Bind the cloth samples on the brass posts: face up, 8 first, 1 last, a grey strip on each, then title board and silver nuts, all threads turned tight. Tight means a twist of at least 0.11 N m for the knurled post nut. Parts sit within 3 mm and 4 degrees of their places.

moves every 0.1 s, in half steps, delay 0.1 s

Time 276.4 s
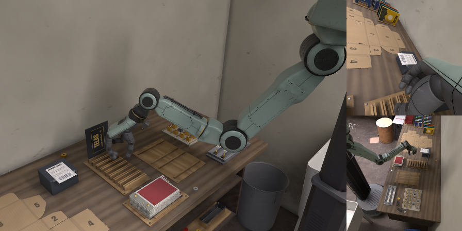C528 R451686504504600496400504500029t519532649i530581650m508579650r487548580e559656497

R464478550500526502500t500508500i500495500m500495500
R462476548498526504500t500503500i500496500m500496500
R462478548498526504500t500502499i500497499m500498499
R462480548500524504500t501512496i499492497m500494497r500500498
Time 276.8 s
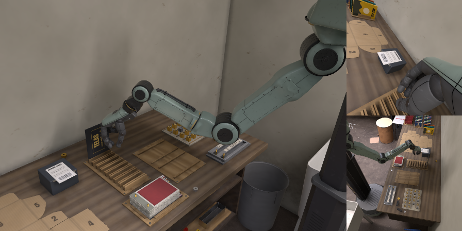C528 R443682515502600494402503520011t519541649i530571650m508571650r487548580e552651500

R462478548500524504500t500501500i500499500m500499500r499500500
R464478550499524506500t501508498i500497499m500496499r500500498
R464478550499524506500t502513495i499494498m499494497r500500497
R464480548499524506500t500496501i501502501m500502501r500500501
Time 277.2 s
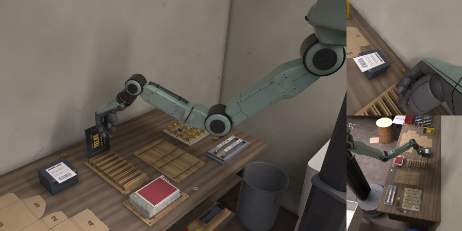C528 R434677526498600492407501538002t520547647i530567649m508568649r486548579e545644504

R462480548499524506500i501504502
R462484550499524506500t499491503r500500503
R462488550499524506500
R464492548499524508500
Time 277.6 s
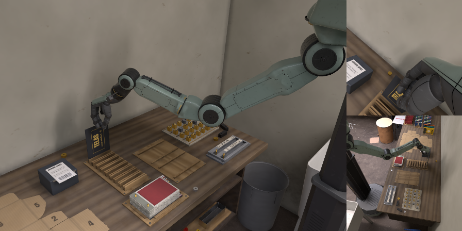C528 R426673537493599492416499554006t520544648i531569650m508569650r486548579e539636508

R469500543501520508500
R476508533501516506500
R486512518502510504500
R493510507
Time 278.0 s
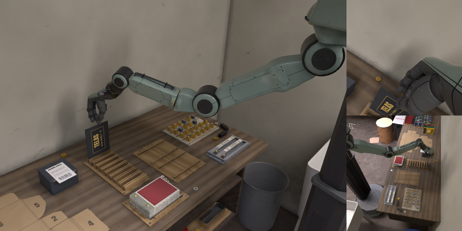C528 R419673547488599493425496566007t519543648i531569650m508569650r487548580e534628510

R500508502
R502502500500500500500
hold
R500500500
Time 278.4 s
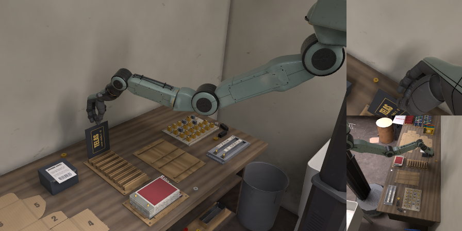C528 R418675548487599493426495567007t519543648i531569650m508569650r487548580e533627511

R500502500
R500510500
R500522500
R500528500
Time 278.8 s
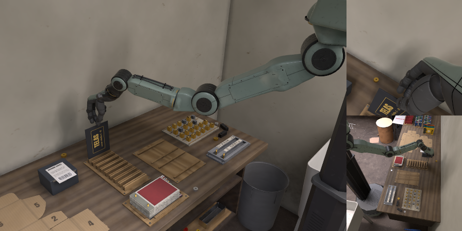C528 R418676548487599493426495567007t519543648i531569650m508569650r487548580e533627511

R500526500
R500522500
R502516498
R502508500
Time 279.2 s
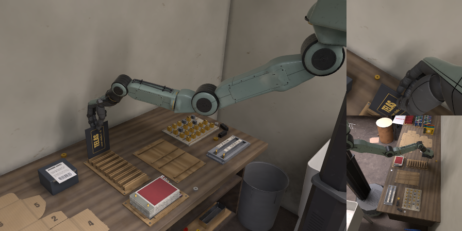C528 R418681548487599493426495567007t519543648i531569650m508569650r487548580e533627511

R500502500
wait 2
Rt500501500i500498500m500499500
Rt500505500i500494500m500495500
hold
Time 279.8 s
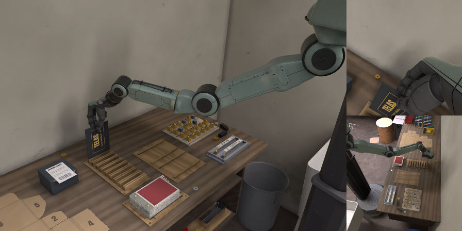C528 R418682548487599493426495567007t519543648i531569650m508569650r487548580e534628511

Rt500504500i500495499m500495500
Ri499497499m500499499
Rt501510497i498494498m500497498r500500498
Rt502517493i498491496m499494496r500500496
Rt502519492i498490496m499493496
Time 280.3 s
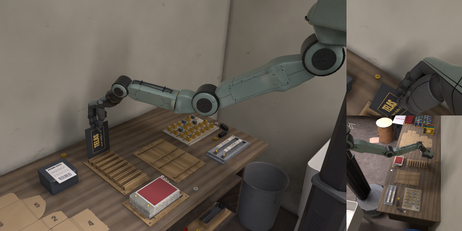C528 R418682548487599493426495567000t519546649i531564650m508565649r487548579e534628511

R500498500t502519493i497489496m499492496r500500496
R500488500r500500497
R500476500498500498500i497489496r500500497
R504460500495502495500m500493497r500501497
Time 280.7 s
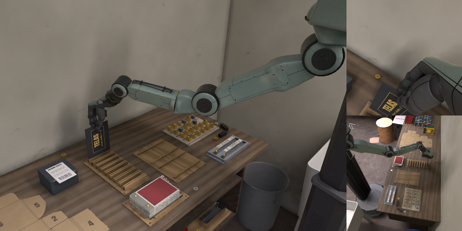C528 R418681548487599493426495567000t519547648i530564650m508564649r487548574e534628511

R508448499490504497500
R523456493484510500500r500501497
R540474485478516501500
R551490480473518503500m499492496r500501497
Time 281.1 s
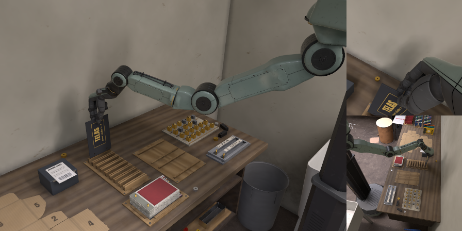C528 R420672547487598486429501571000t519547648i531563650m508565649r486549571e534627512

R555498478471520505500
R557504479469522504500
R557508479468522502500i498490496r500502499
R559510477468522502500
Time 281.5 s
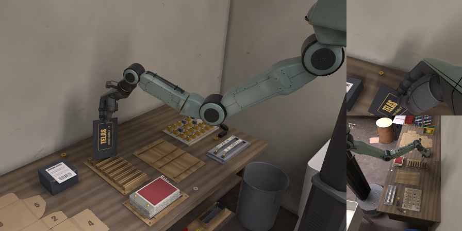C528 R432671541480593469441514579000t519547648i531563650m508565649r486550568e543639511

R559514477468522502500
R559516477468522500500
R557518475468522500500
R557520475468520500500
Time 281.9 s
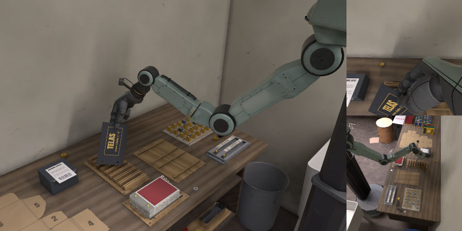C528 R444673535471583452454532583000t519547648i531563650m508565649r486552567e553649510

R559524475468520500500
R559524475468522500500
R559524475468522500500
R559522475468520498500
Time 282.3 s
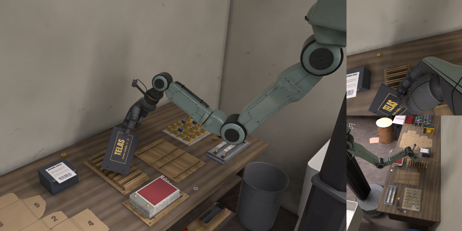C528 R455676529462572441465548581000t519547648i531563650m508565649r486552567e565658508

R559522475468520498500
R560524473468520498500
R562526473468520498500
R562528473468520498500
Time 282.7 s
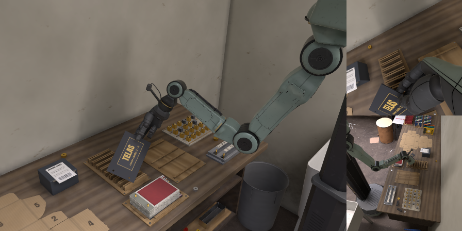C528 R469681522450555432480568570000t519547648i531563650m508565649r486552567e578665505

R560532473468520498500
R560536473466520496500
R562540471466518496500
R562540471468518496500
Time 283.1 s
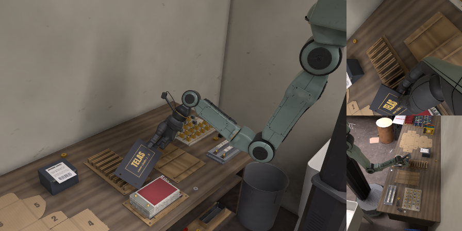C528 R482687516440538430491584554000t519547648i531563650m508565649r486552567e593671499

R562540469468518496500
R562540469466518496500
R562540469466516496500
R562540471468516494500
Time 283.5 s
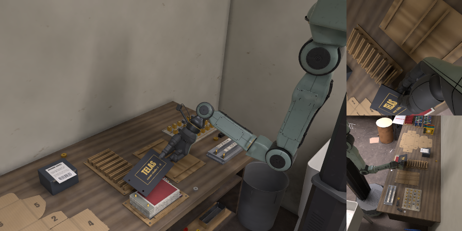C528 R495695509430523432499595532000t519547648i531563650m508565649r486552567e609674491

R558538471470514494500
R547530478476512495500
R530520486482508498500
R513510494
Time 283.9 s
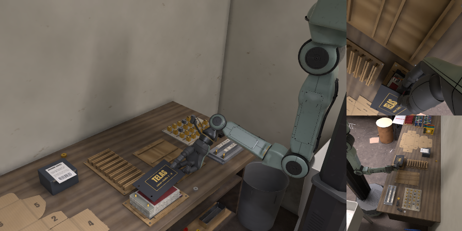C528 R506702504424511436505599512000t519547648i531563650m508565649r486552567e621675483

R504504498
hold
R500498500
hold
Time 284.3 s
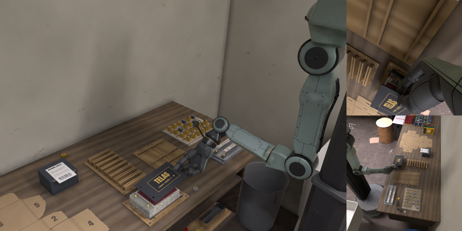C528 R508704502423508437505600506000t519547648i531563650m508565649r486552567e623674482

hold
R491498491501500494500
R482496482501500488500
R479494477500502486500
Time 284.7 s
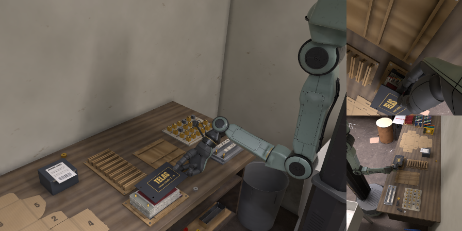C528 R508704502423510437507600507000t519547648i531563650m508565649r486552567e622675482

R480496479499502488500
R488500486501500494500
R495506493
R500510500
